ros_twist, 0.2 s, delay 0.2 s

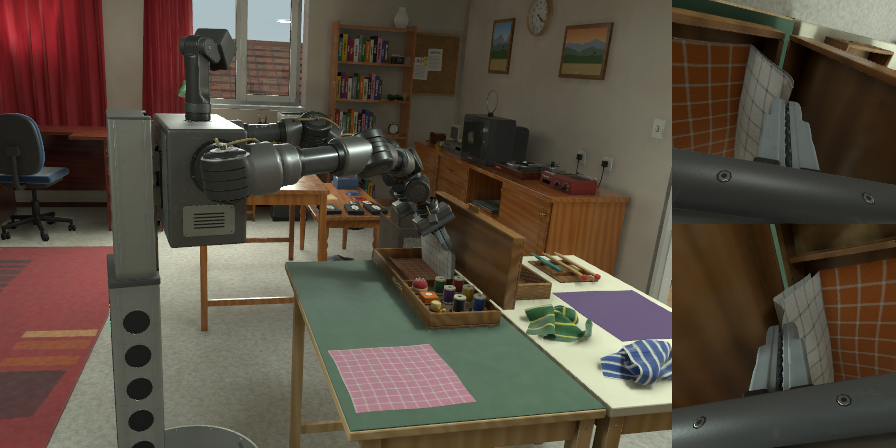R 768 -59 134, 52 -9 -85, -84 14 -53, 2. L 800 134 134, 52 -8 -85, 84 -14 52, 2. Base. Camera -172 -1456 642, 37 89 -27, 93 -37 5

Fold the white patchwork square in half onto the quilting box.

right_twist: {linear: {x: -0.047, y: 0.007, z: -0.062}, angular: {x: 0.00, y: 0.00, z: 0.00}}
right_gripper: {position: 0.005}
left_twist: {linear: {x: -0.047, y: 0.005, z: -0.063}, angular: {x: 0.00, y: 0.00, z: 0.00}}
left_gripper: {position: 0.005}
cmd_vel: {linear: {x: 0.000, y: 0.000}, angular: {z: 0.00}}
